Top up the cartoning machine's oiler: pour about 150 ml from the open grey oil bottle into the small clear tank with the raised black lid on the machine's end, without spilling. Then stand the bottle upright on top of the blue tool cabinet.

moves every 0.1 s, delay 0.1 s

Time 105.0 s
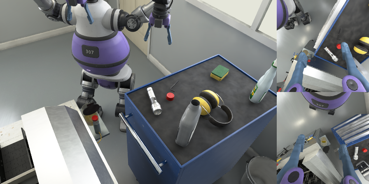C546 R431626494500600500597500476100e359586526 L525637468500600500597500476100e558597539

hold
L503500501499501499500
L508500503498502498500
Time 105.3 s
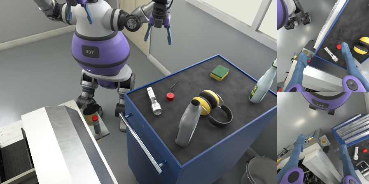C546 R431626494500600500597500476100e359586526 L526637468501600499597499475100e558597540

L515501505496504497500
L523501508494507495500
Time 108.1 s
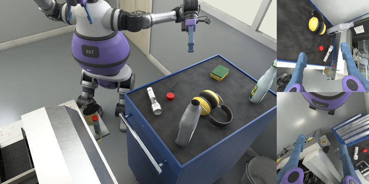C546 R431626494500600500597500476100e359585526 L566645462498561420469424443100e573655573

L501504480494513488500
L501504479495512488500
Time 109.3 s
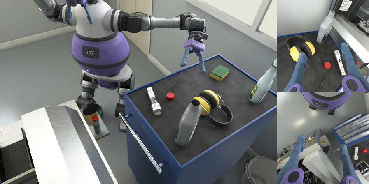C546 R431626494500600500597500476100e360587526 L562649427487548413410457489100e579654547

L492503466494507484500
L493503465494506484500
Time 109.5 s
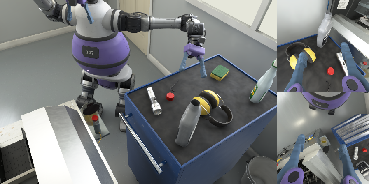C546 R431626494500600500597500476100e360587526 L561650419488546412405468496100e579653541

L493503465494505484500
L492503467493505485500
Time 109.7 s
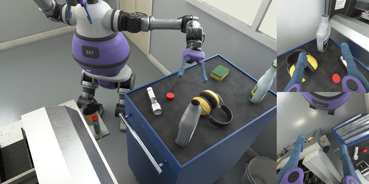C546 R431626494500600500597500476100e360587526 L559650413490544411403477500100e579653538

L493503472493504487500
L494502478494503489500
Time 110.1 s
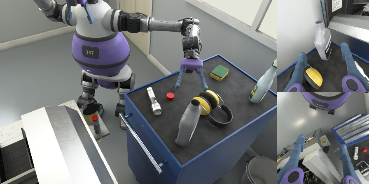C546 R431626494500600500597500476100e360587526 L556651401492537408400497508100e577652527

L499500495498500497500
hold
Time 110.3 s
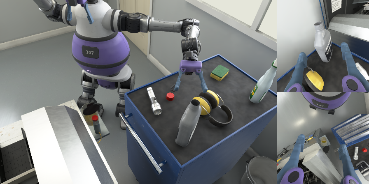C546 R431626494500600500597500476100e360587526 L556651399493536407400500508100e577652526

hold
L500501500
L500503496
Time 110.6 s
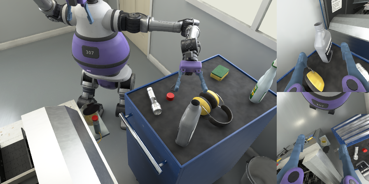C546 R431626494500600500597500476100e360587526 L556651399493536407400500508100e577652526

L499507490
L498513482
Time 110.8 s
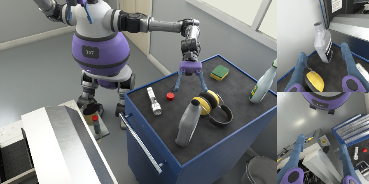C546 R431626494500600500597500476100e360587526 L556652398493536407400500508100e577652525

L498518475
L498521471
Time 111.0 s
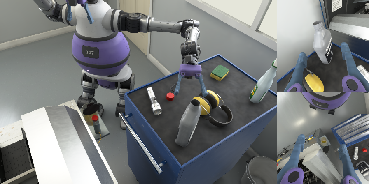C546 R431626494500600500597500476100e360587526 L555655395493536407400500508100e576652523

L498522470
L498522470
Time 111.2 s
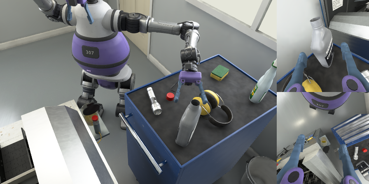C546 R431626494500600500597500476100e360587526 L555661387493536407400500508100e574652514

L498521472
L498518476
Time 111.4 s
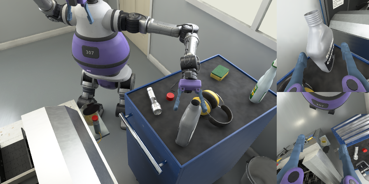C546 R431626494500600500597500476100e360587526 L554665380493536407400500508100e572653509

L499514481
L500509488500499500500
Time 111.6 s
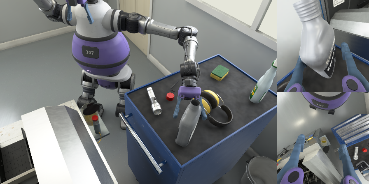C546 R431626494500600500597500476100e360587526 L554669375493536407400500508100e570654505

L500505493
L500502497
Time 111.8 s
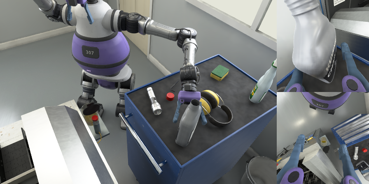C546 R431626494500600500597500476100e360587526 L554671373493536407400500507100e569655503

L500501499
hold
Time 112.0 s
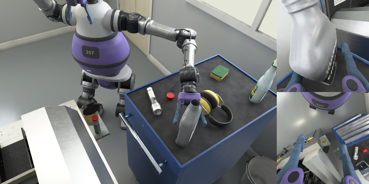C546 R431626494500600500597500476100e360587526 L554672372493536407400500507100e569655503

L500499500500500500460
L500499500500500500460
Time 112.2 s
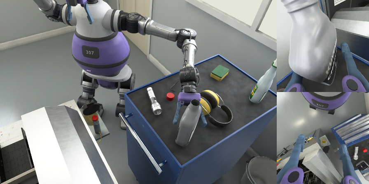C546 R431626494500600500597500476100e360587526 L554671372493536407400500507100e569655503

L500500500500500500460
L500500500500500500460
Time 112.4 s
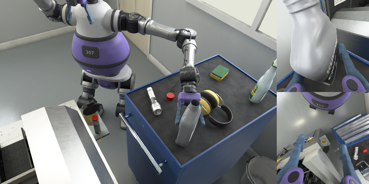C546 R431626494500600500597500476100e360587526 L553671372493536407400500507073e569655503

L500501500500500500490
L501501499500500500490
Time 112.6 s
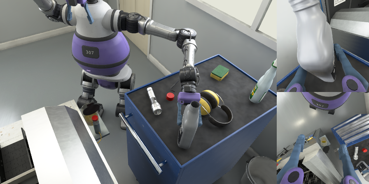C546 R431626494500600500597500476100e360587526 L553671372493535407400499507058e569655503

L501501499501500499490
L501501500501500499490
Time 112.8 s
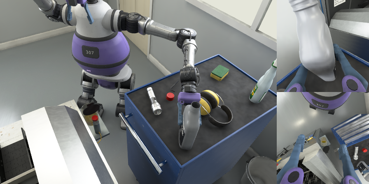C546 R431626494500600500597500476100e360587526 L553671372493535407400499508056e569655503

L501501500501499499490
L501501500500499499490
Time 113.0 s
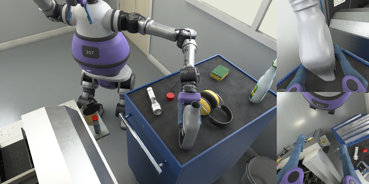C546 R431626494500600500597500476100e360587526 L553671372493536407400499507056e569655503

hold
hold
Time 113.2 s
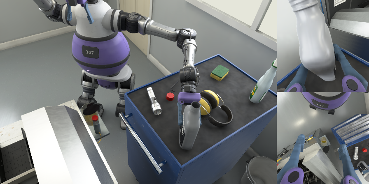C546 R431626494500600500597500476100e360587526 L553671372493535407400499507056e569655503

hold
R498500497 L500495500
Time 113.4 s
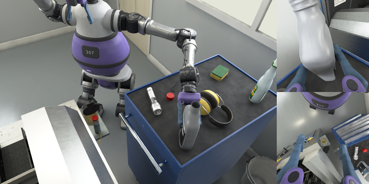C546 R431626494500600500597500476100e360587526 L553671372493535407400499507056e569655503

R495500494 L498488501501501499500
R489500490 L491475506500502499500
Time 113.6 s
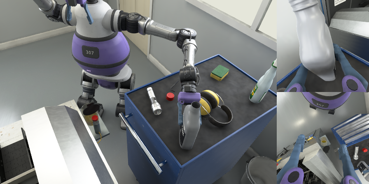C546 R430626492500600500597500476100e359587526 L554670372493537407400500507056e569654503

R484499487 L482464513499503500500
R479498482 L473463521500505500500
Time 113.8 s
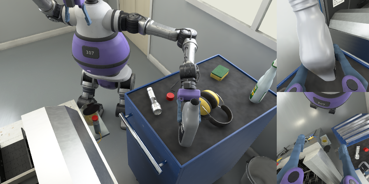C546 R427626489500600500597500476100e357588525 L550663375491537407400500509055e569653504

R476499477 L465468527500506500500
R474500474e490506496 L461475530500507500500
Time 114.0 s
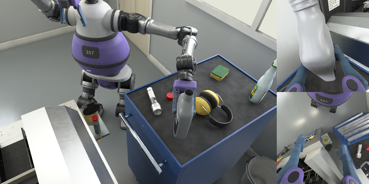C546 R423625486500600500597500476100e356589524 L545658379488538408401500513055e570653505

R473499474 L457481532501508500500
R473498474 L456485533502508500500
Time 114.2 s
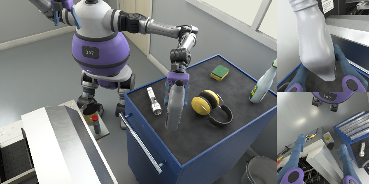C546 R416625478500600500597500476100e352591522 L534653388482539410402501519055e572652510

R473499474 L456489533503507500500
R473500473 L456493533504507500500
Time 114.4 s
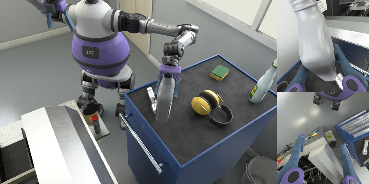C546 R410625472500600500597500476100e350593521 L524651395478541412403500524055e573652511

R474500474 L456496534504507499500
R476499476e498504495 L456498535504508499500
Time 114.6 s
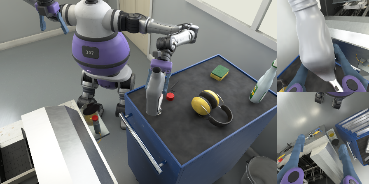C546 R404625466500600500597500476100e349595519 L515651403474545414404500529055e573651512

R478499478 L456501535505508499500
R482499483 L456505535506507498500
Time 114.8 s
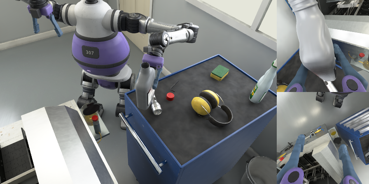C546 R399625461500600500597500476100e349596518 L505651410470549418406500535055e573651512

R485499486 L456508534507507497500
R490499491 L457511534508508497500e494496489
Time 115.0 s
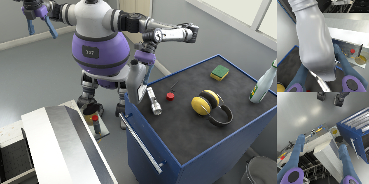C546 R396625458500600500597500476100e349597517 L498653416468552421407500538055e572651511

R495500495 L459513535508508497500e493494487
R498500498 L460516535508508496500
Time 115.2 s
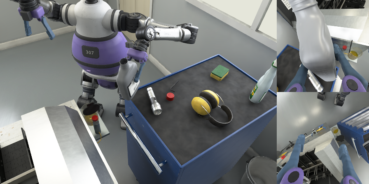C546 R394625456500600500597500476100e349598516 L487656426464559428411500545055e570649506

R499500500 L461521534510508495500
L464525533511507494500
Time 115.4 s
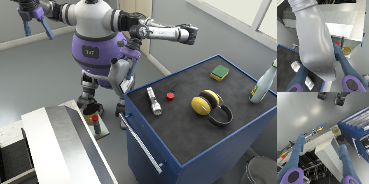C546 R394625456500600500597500476100e349598516 L478661433463566435413500550055e568649502

L467529532512507493500
L470534530513508492500
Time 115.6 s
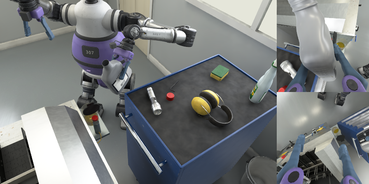C546 R394625456500600500597500476100e349598516 L471668440463574443416500554055e564649496

L474538528513507491500e482499475
L479542525513506491500e481500477
